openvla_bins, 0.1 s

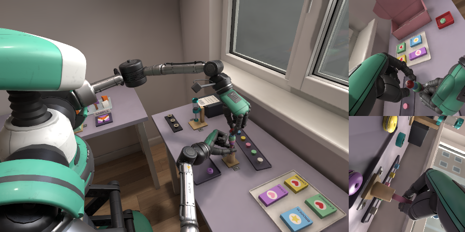R 220 119 701, 97 18 17, -3 -58 81, 0, tips 16 35 124, 17 51 126, 7 45 63, -10 43 56, -22 42 51. L 205 47 643, 10 81 57, -63 -39 67, 0, tips 2 -37 124, 28 -57 125, 6 -44 70, -10 -41 62, -21 -40 56. Base. Camera 603, -11 -81 -57

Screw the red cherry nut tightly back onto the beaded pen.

128 128 128 128 128 128 0 128 128 128 128 128 128 128 128 128 128 128 128 128 128 128 128 128 128 128 128 128 18 132 131 127 125 125 128 128 128 128 128 128 128 128 128 128 128 128 128
